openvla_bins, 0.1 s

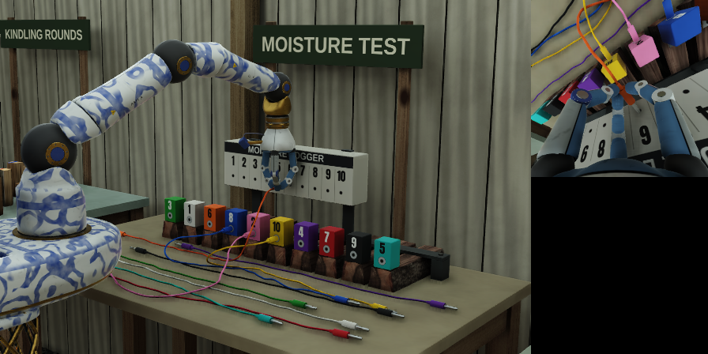R 33 21 2015, 2 98 20, 21 -19 96, 7, tips 0 -9 146, 14 10 147, -8 1 143. Base. Camera 1364, 1 -98 -18

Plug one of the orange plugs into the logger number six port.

129 128 129 136 129 122 0 128 128 128 128 128 128 128 128 128 128 128 128
